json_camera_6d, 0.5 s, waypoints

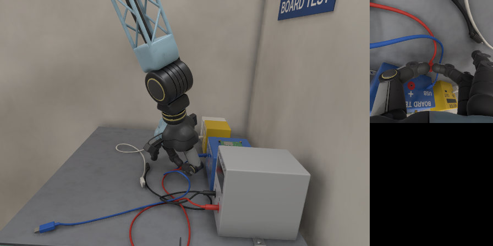R -6 125 805, 10 79 61, -65 -40 64, 3, tips 0 -15 158, 30 99 174, 0 11 160, -30 96 176. Camera 378, 7 -95 -29
{"arm": {"position": [-0.006, 0.125, 0.805], "rotation": [-0.749, 0.463, -0.474, -0.655, -0.404, 0.639], "gripper": 0.003, "thumb": [0.000, -0.015, 0.158], "index": [0.030, 0.099, 0.174], "middle": [0.000, 0.011, 0.160], "ring": [-0.030, 0.096, 0.176]}}

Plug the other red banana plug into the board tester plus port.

{"arm": {"position": [-0.005, 0.117, 0.800], "rotation": [-0.832, 0.430, -0.349, -0.544, -0.515, 0.662], "gripper": 0.000, "thumb": [0.000, -0.009, 0.155], "index": [0.030, 0.094, 0.176], "middle": [0.000, 0.002, 0.155], "ring": [-0.030, 0.095, 0.176]}}
